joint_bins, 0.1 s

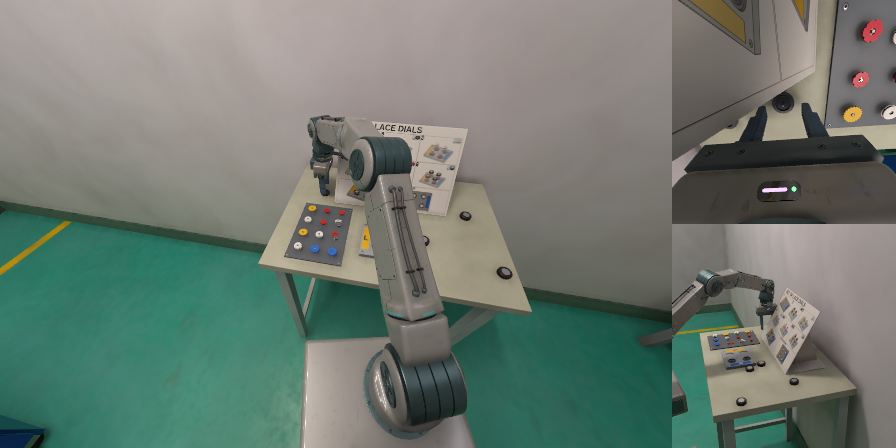R joints -8 49 14 61 -12 71 -56, 692 163 40, 0 -1 -100, -97 23 0, 50. Torso joints 422. Base. Camera 3 147 582, 67 -3 -74, -4 -100 0

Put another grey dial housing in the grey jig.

128 128 128 129 128 127 128 115 128 128 128 128
